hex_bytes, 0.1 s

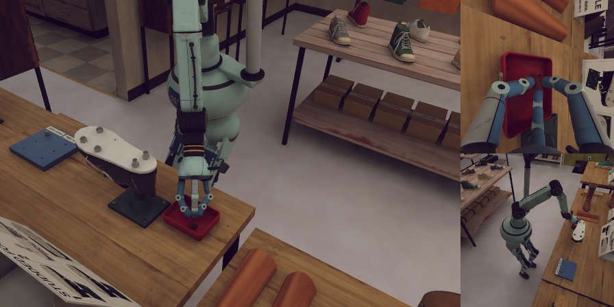R -48 740 685, 7 71 -70, -81 -36 -45, 13, tips 0 -13 146, 13 9 146, -12 8 147. Base. Camera 1561, 4 61 79, 100 -6 0

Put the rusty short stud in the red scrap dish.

800800800800800800DE68007E480181E80F8017E0810802800800800
